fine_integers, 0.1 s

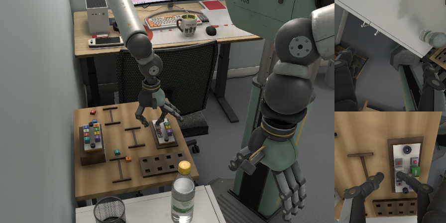R 358 -217 873, 0 0 -100, -89 46 0, 24, tips 0 -22 145, 23 103 129, 0 20 146, -23 102 129. L 484 309 1095, 0 0 -100, 0 -100 0, 126, tips 0 76 145, 23 -74 147, 0 -74 147, -23 -74 147. Camera 935 525 1629, -53 -60 -60, -76 65 1
35763,-21740,87257,16297,-26816,7,2379,0,-2173,14500,2303,10265,12906,0,1976,14627,-2303,10204,12916,48407,30882,109462,31409,-1,-28,12610,0,7572,14487,2303,-7407,14654,0,-7407,14654,-2303,-7407,14654

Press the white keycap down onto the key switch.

35786,-21787,87226,16296,-26823,40,2414,0,-2236,14499,2303,10303,12874,0,2105,14679,-2303,10234,12859,48410,30872,109472,31407,0,-36,12610,0,7572,14487,2303,-7407,14654,0,-7407,14654,-2303,-7407,14654
